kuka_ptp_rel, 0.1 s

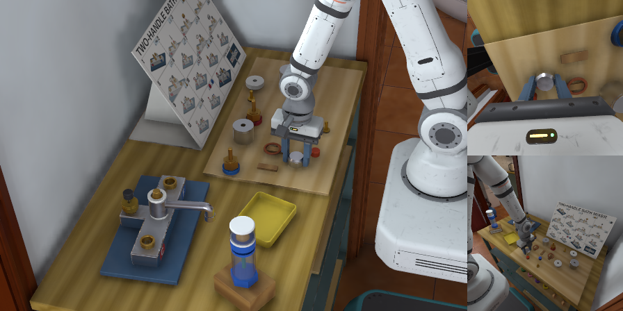R joints 5 20 141 0 18 -89, 386 -28 24, 0 0 -100, 100 -9 0, 39. Torso joints 492. Camera 106 1329 1230, 23 -72 -65, -96 -28 -3

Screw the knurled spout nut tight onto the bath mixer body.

PTP_REL {A1 -0.40, A2 -1.58, A3 -0.39, A4 0.02, A5 1.95, A6 -1.61}
GRIP(28.4)
